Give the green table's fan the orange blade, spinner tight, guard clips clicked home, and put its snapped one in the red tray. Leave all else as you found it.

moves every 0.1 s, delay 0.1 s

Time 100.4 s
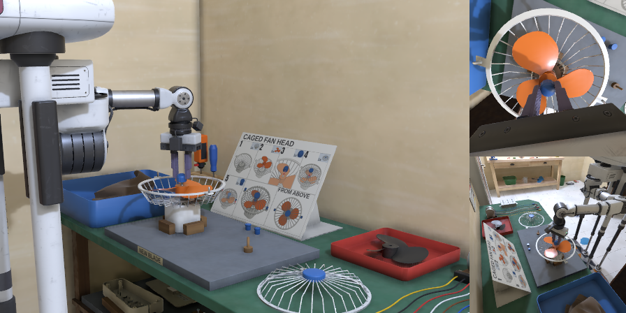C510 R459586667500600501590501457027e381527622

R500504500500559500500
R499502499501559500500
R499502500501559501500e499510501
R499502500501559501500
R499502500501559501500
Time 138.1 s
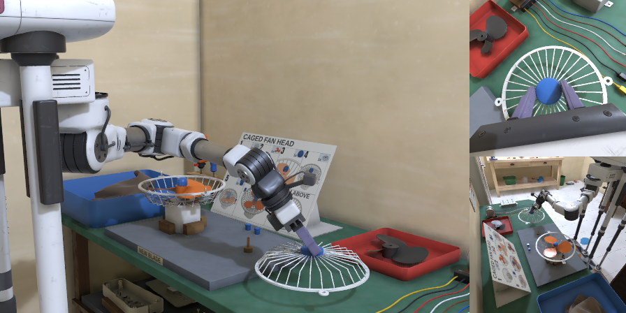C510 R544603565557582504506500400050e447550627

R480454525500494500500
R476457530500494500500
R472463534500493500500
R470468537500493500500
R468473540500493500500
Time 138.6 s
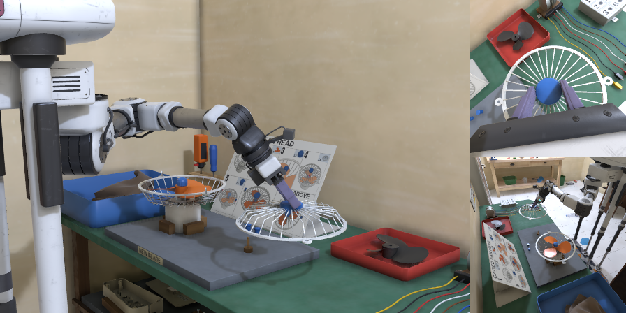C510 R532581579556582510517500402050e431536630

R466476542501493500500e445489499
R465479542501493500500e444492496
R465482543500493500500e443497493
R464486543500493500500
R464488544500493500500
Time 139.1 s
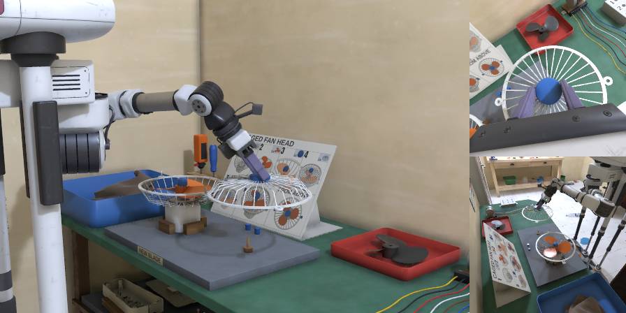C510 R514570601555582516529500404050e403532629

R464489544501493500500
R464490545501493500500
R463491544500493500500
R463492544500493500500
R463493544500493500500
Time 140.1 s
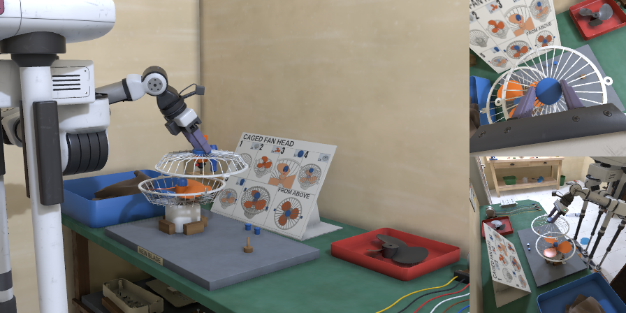C510 R476561646550582529551500414050e363539612

R464497543501495500500
R466501540500496500500
R473505531
R481507522
R491505511
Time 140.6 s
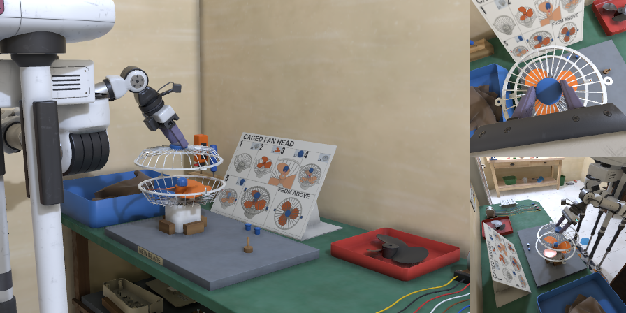C510 R459562665548582532556500417050e356543605

hold
R500500500
hold
R501501500
R506507501
R511515502
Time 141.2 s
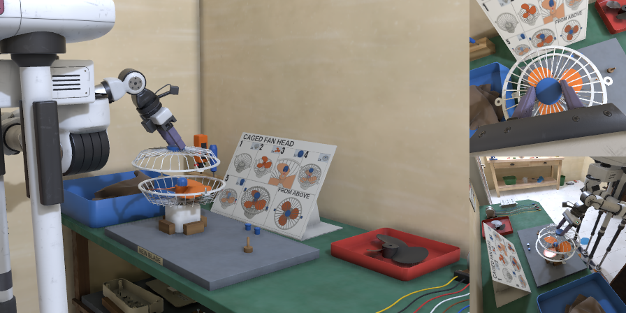C510 R458563667548582532556500417050e355544605

R511522502
R507525502
R502524500
R500520500
R500516500
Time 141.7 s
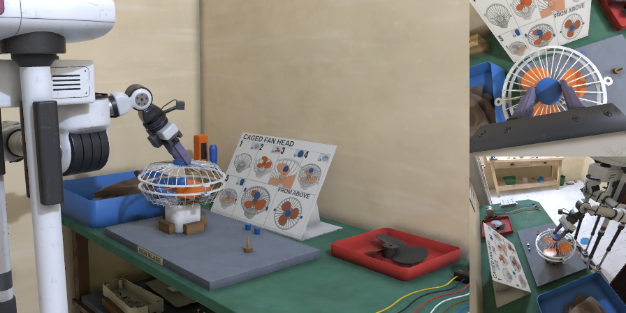C510 R461575668548582532556500417050e357549606

R500512500
R500507500
hold
R500501499
hold
R500501499501500501519
hold
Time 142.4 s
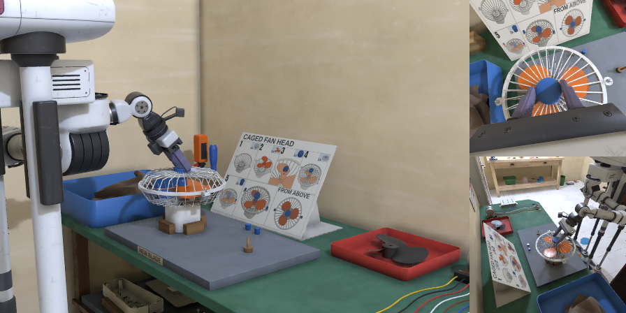C510 R461579668548582532556499417049e356552606

hold
hold
hold
hold
R500498500500500500466
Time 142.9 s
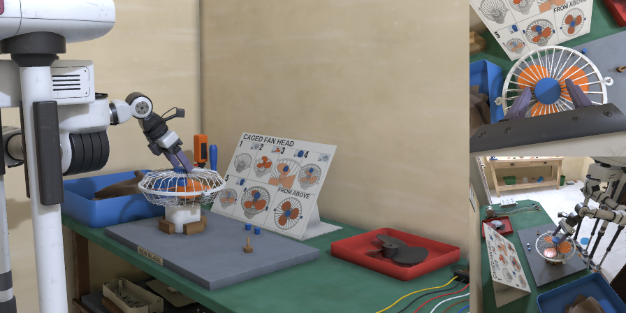C510 R461579668547582533556500417068e356552605

R500490500
R503482500
R517479499500495500500
R532482498499489500500
R546489496499480500500
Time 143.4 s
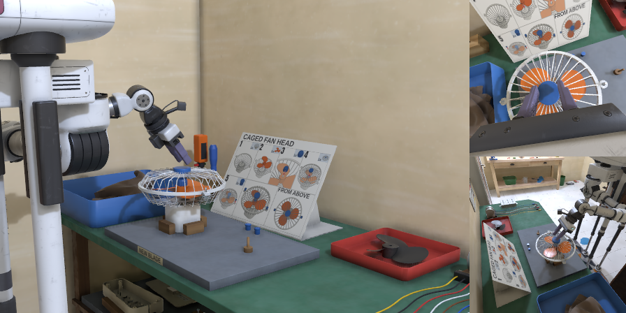C510 R464573668547582534558500419034e358548608

R552496496499472500500
R555502495500468500500
R554507496500467500500
R551517495499467500500
R545527495499466499500
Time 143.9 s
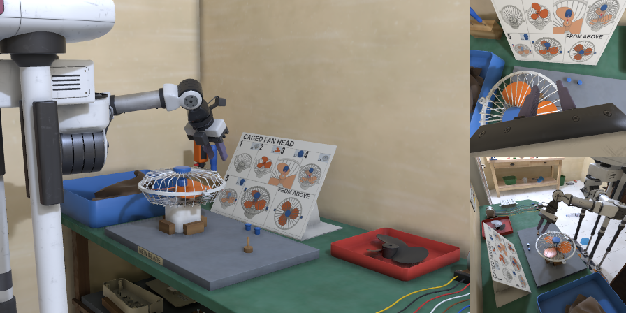C510 R489571666526582551589501454034e385535625

R537539496499466500500
R528548496499467500500
R518554497500467500500
R511556497500468500500
R505552497499474500500
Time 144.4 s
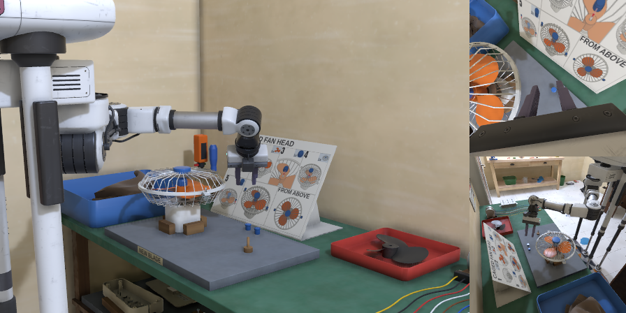C510 R507591664493582556599500512034e421541632

R502546497499482500500
R500532499500490500500
R500520500
R500509500
hold
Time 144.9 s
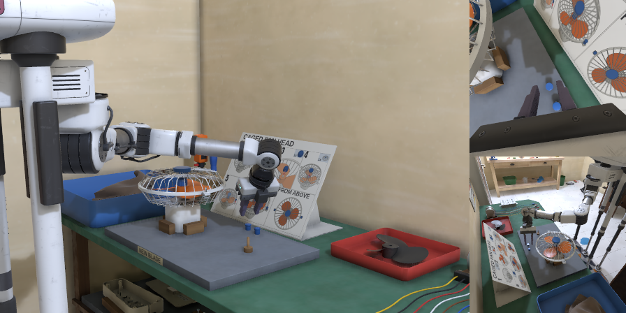C510 R508611663477582552592501540034e432552630

hold
hold
R499505504
R497511508
R497515507
R499515503
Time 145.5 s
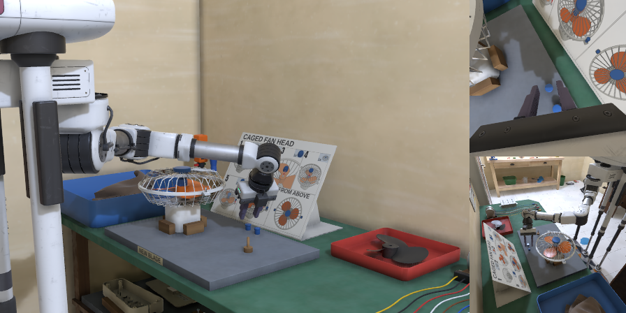C510 R508614665477582552592500540034e432554630

R500514500
R500512500
R500507500e498507499
hold
hold
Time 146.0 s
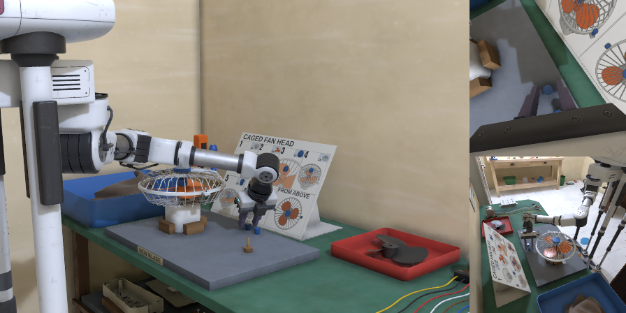C510 R507620666477582552592500540034e432557630

R500499500500500500466
hold
hold
hold
hold
hold
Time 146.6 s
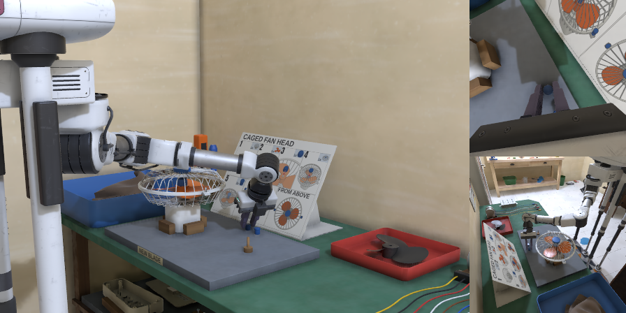C510 R507620666477582552592500539018e432557630

hold
hold
R500487500
R499472500
R498456501
R496448502
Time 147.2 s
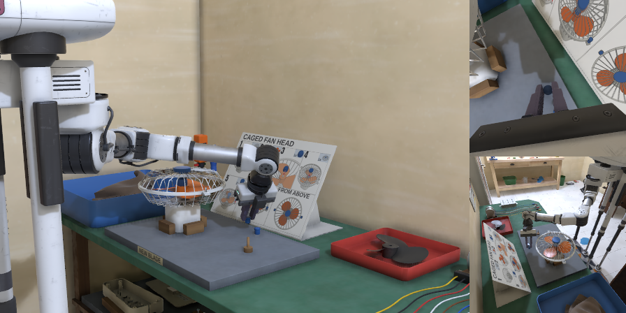C510 R507613666478583552592500539017e431555630

R492443504500500500500e491463504
R488443505e487454502
R484445507e485448499
R478448509500500500500e479454497
R470455512e471469496
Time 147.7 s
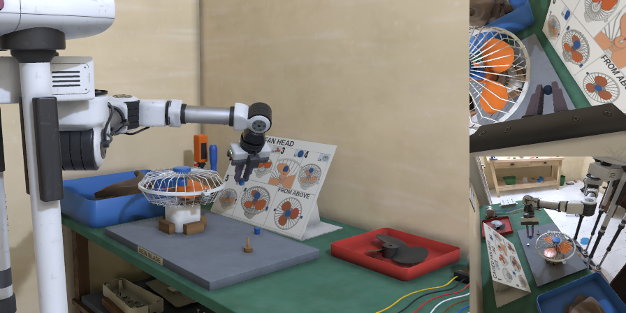C510 R501584668478582552592500539017e425534631

R462458515500500500500e463474495
R454471518e459485495
R450482520e455490493
R448493521e454497492
R447500521501500500500
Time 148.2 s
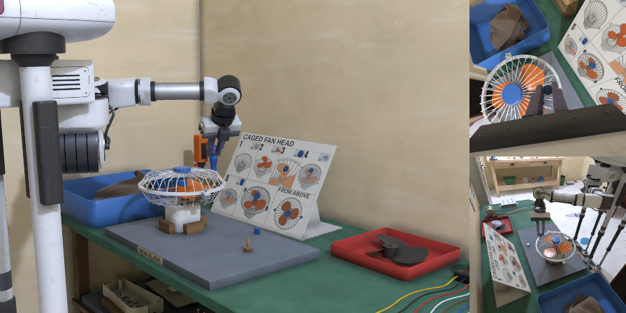C510 R480568676478583552592500539017e406523628

R446505522
R446508522
R448510521
R451512519
R463515514
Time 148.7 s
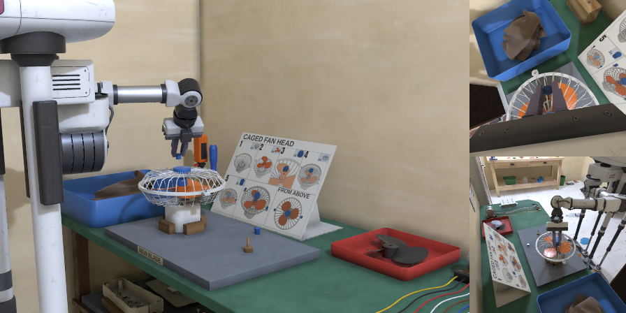C510 R452572687478582552592500539017e383525622

R476516509
R489511505
R496505502
hold
hold
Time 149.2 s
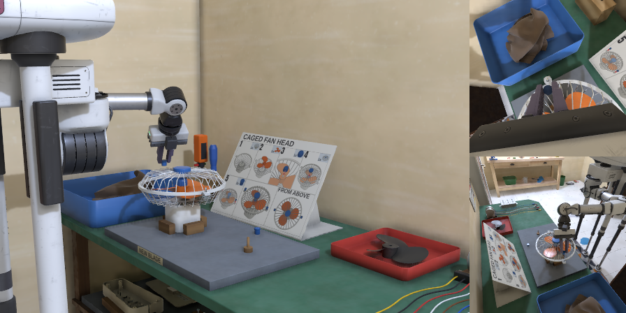C510 R443577691478582552592500539017e375528619

R497501507
R493503515
R492507517
R494510513
R497513507
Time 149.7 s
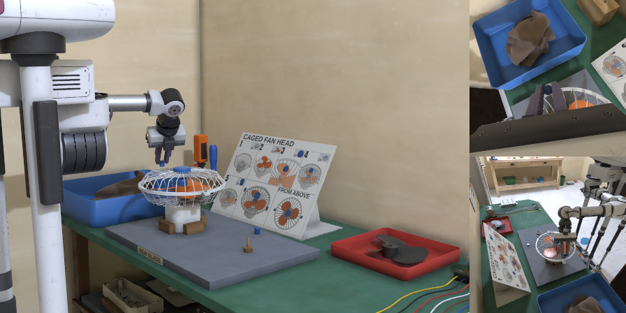C510 R441579696478583552592500539017e376529619

R499515503
R500515500
R500512500
R500507500
R500503500
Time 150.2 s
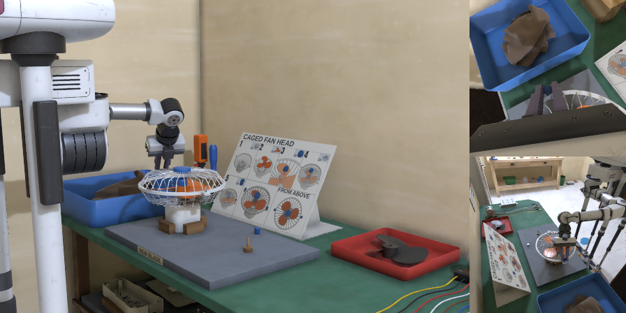C510 R440586697478582553592500539017e376533620

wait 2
R500506501
R499509502
R500511502
R500512502
R500512501
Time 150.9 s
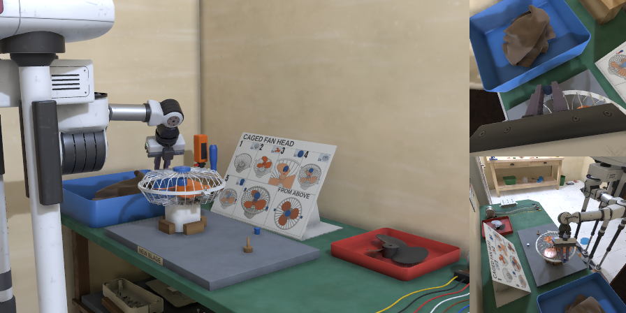C510 R440586698478582553592499539017e376533620

R500511501
R501506500
R501501498
R501497498
R501495498
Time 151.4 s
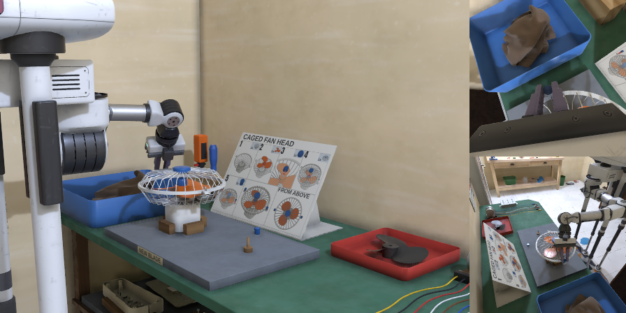C510 R440586698478582553592500539017e376533620

R500495500
hold
hold
R500497500501500500518
hold
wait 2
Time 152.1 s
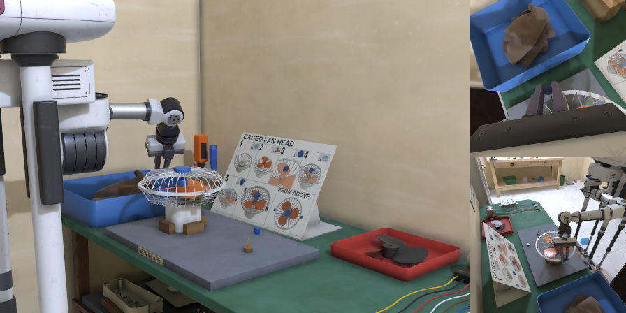C510 R440585697478583552592500539017e376533620

hold
hold
R500499500
R500491500
R502482499
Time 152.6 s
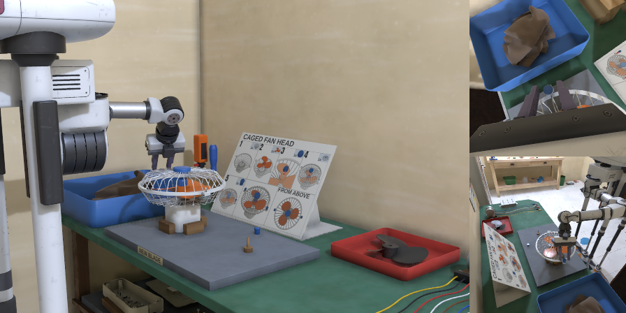C510 R440584697478582552592500539035e375532620

R512476493
R525475485
R537480478499500500500
R544487474
R548493472499500500500
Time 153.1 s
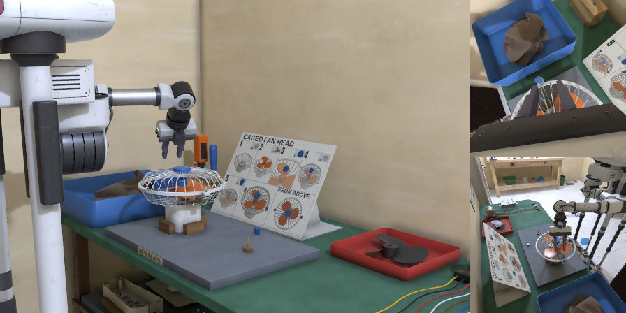C510 R451573690478583552592500539035e381527621

R549496471499500500500
R548498471
R548499472499500500500
R548502472498500499500
R548505472
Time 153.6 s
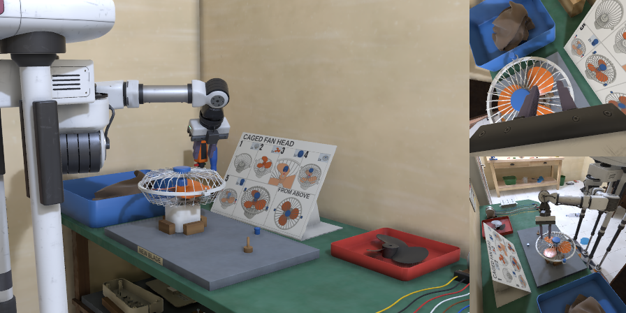C510 R477571676478583551592500539035e399524627

R548509471e543490503
R547514472499500500500e544490501
R545520473498500500500e542503502
R542527475
R537536478499501499500
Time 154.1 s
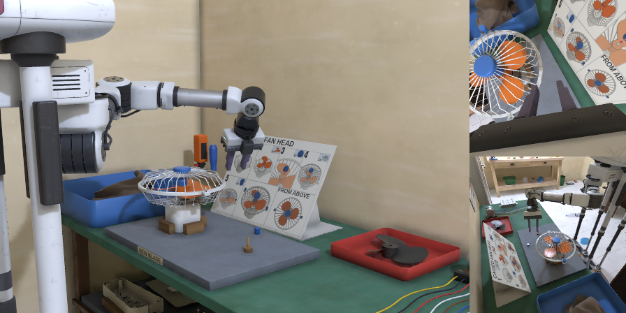C510 R501578662479585549592500540035e421523629

R531542481499501499500
R524548486499500499500
R518550489
R511547493499500499500
R506540496
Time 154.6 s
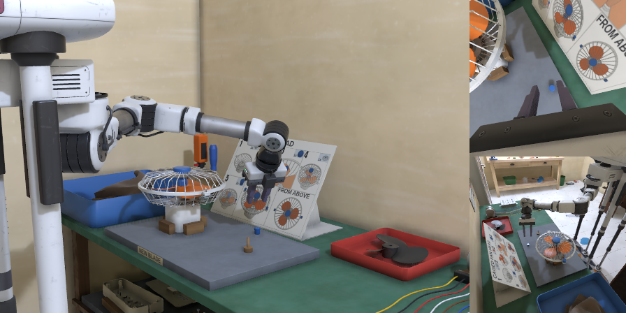C510 R514601654479585548592500539035e436535630

R502528498
R501518499
R500508500
R500503500
hold
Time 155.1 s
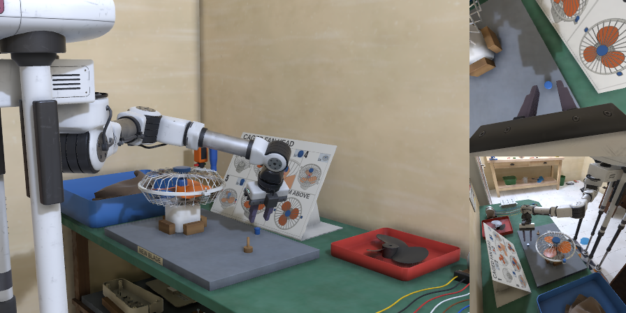C510 R515612653480586548592500539035e439542629

hold
R498505504
R496511508
R496515508499500501500
R498516504
R499514501
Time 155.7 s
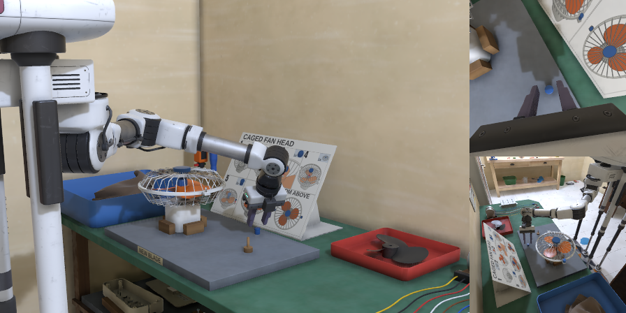C510 R514617656479586547592501539035e438544630

R500512499
R500507500
hold
hold
R500499500500500500465
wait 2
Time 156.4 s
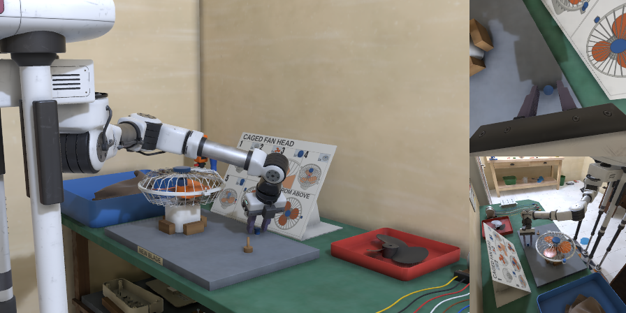C510 R514621656479586547592501539035e439547629

hold
hold
hold
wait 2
R499490499
R498478498
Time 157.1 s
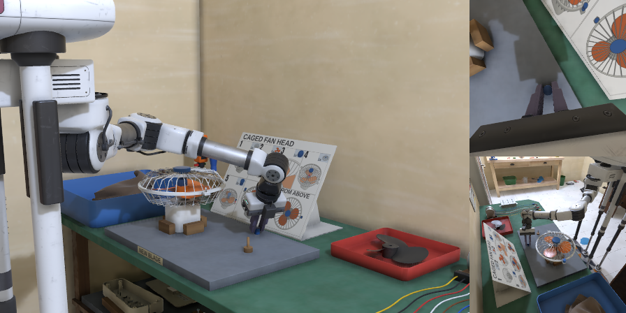C510 R514621656479586547592501539017e439547629

R491465495
R484459490500500500500
R477456485
R473457482500500500500
R469459480
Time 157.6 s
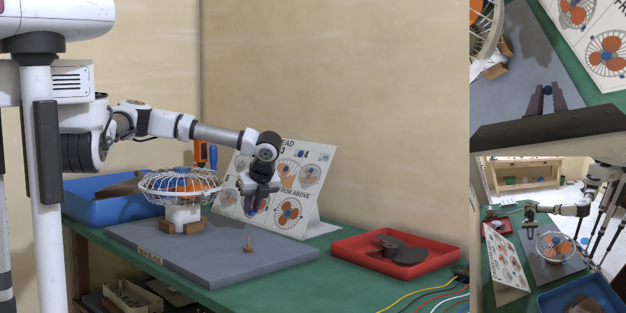C510 R508604652480586547592500539017e431537631

R467461479500500500500e470463496
R466463478e469460493
R466464477
R466468477500499500500
R468474479
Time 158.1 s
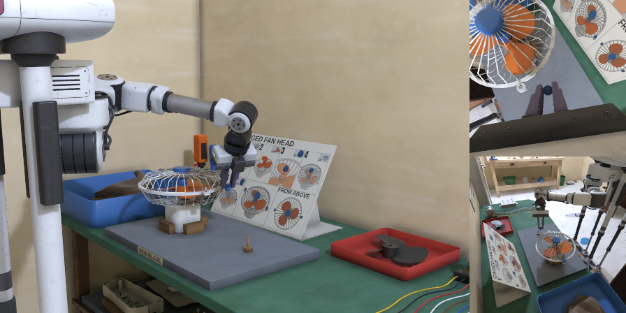C510 R491584641481586548592499538017e415520629

R476487484
R484498489
R492503495
hold
hold
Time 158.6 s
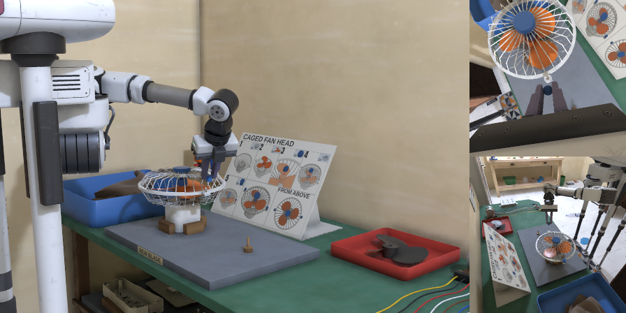C510 R480578633480586548592499539017e405516626

hold
R498501507
R496503513
R495504515
R496506514
R497509510
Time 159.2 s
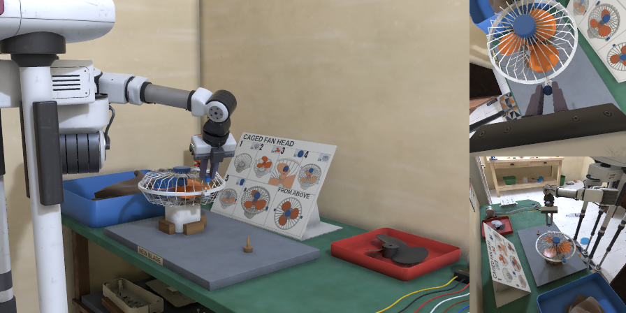C510 R479579637480586547592500539017e403517626

R498512506
R499513502
R500513500
R501511500
R500509500
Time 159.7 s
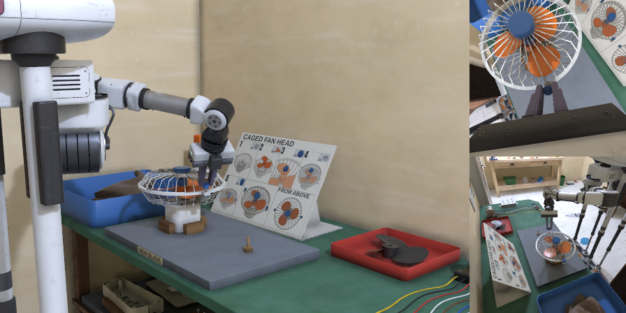C510 R478585640480586547592500539017e402519627

R500505499
hold
R500503500499500501500
hold
hold
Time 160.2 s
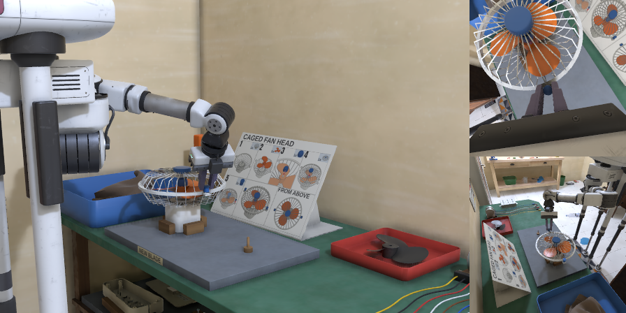C510 R478586640480586548592500539017e402520627

R499506501
R499509502
R498512503
R498513504
R498513504499500500500
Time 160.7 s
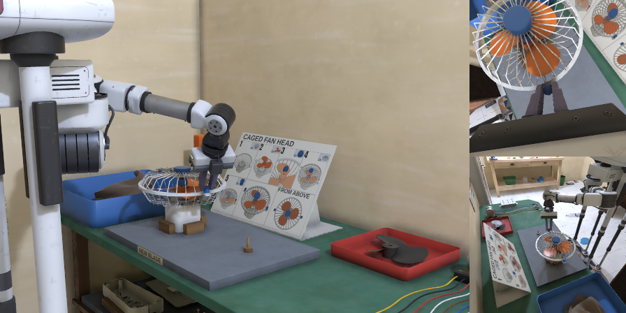C510 R478587640480585548592500539017e403521627

R498511503
R498506502
R498500501
R498497501
R499494500
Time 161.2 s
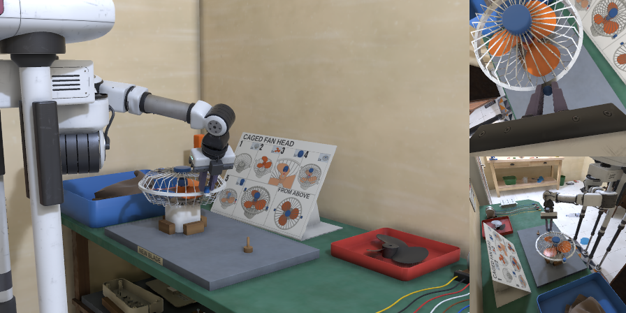C510 R478587640480586548592500539017e402521627

R500495499
hold
hold
R501496498500500500518
hold
hold
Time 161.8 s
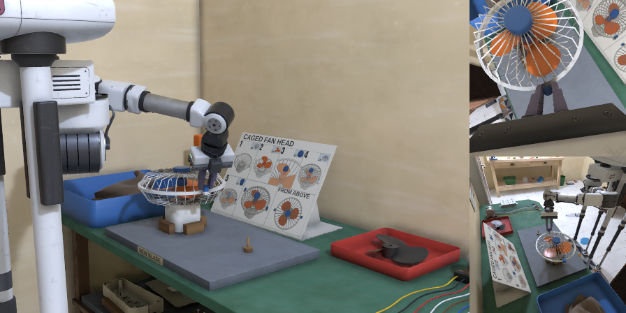C510 R478587641480586547592500539017e401520627

hold
hold
hold
R500496501501500500510
R500488501
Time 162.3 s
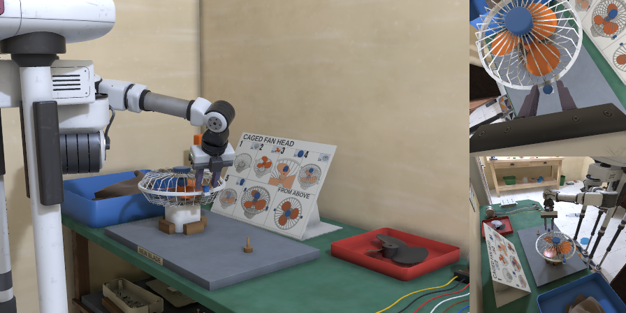C510 R478586640480586547592500539035e402520627

R498478498500502500500
R495470493500505500500
R491464486500509500500
R487461480500512500500
R485463477500513501500
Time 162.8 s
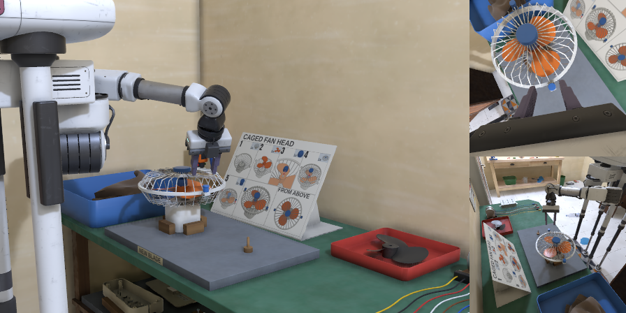C510 R477574637484586549595500533045e397514624

R485468477501512501500
R488479480500510500500
R491492486500506500500
R495500492
hold
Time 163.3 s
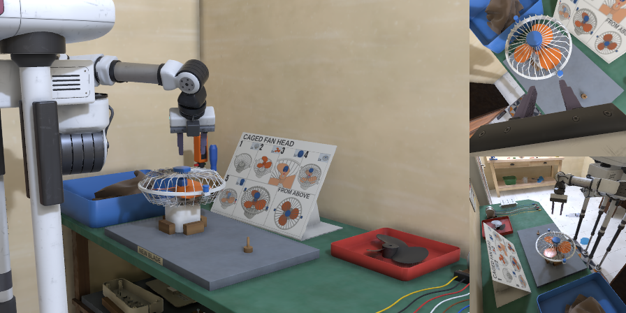C510 R470560627493586551599500514045e386508618

hold
hold
hold
hold
hold
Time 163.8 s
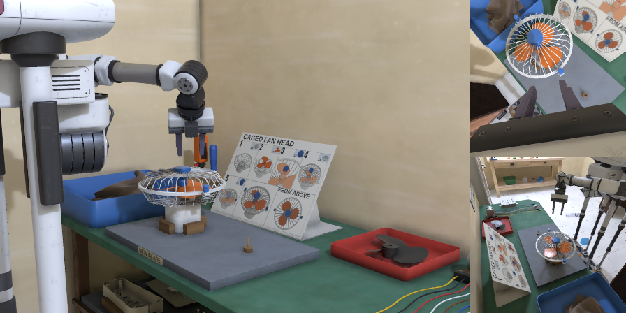C510 R470560626493586551599500514045e386508618

hold
hold
hold
hold
hold
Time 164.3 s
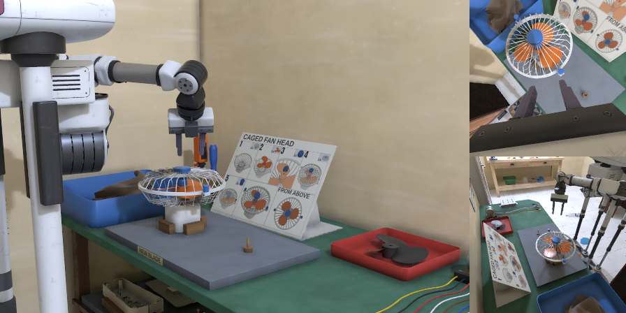C510 R470561626493586551599500514045e386508618

done
